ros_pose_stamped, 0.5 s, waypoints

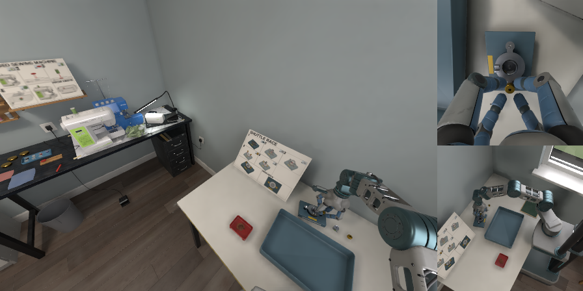R 661 68 822, 0 0 -100, 86 -51 0, 26, tips 0 -22 158, 23 0 157, 0 23 158, -23 0 158. Base. Camera 4 220 1565, 58 53 -62, 67 -74 0
pose: {position: {x: 0.6614, y: 0.0679, z: 0.8221}, orientation: {x: -0.868, y: -0.497, z: -0.002, w: 0.001}}
gripper: {position: 0.0263}
thumb: {thumb_x: 0.0000, thumb_y: -0.0224, thumb_z: 0.1576}
index: {index_x: 0.0229, index_y: 0.0000, index_z: 0.1573}
middle: {middle_x: 0.0000, middle_y: 0.0229, middle_z: 0.1580}
ring: {ring_x: -0.0227, ring_y: 0.0000, ring_z: 0.1576}
base: {forward: 0.0000, left: 0.0000, turn_left: 0.000}

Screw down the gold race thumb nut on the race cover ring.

pose: {position: {x: 0.6612, y: 0.0688, z: 0.8218}, orientation: {x: -0.430, y: -0.903, z: -0.001, w: -0.002}}
gripper: {position: 0.0270}
thumb: {thumb_x: 0.0000, thumb_y: -0.0223, thumb_z: 0.1576}
index: {index_x: 0.0226, index_y: 0.0000, index_z: 0.1572}
middle: {middle_x: 0.0000, middle_y: 0.0233, middle_z: 0.1580}
ring: {ring_x: -0.0228, ring_y: 0.0000, ring_z: 0.1575}
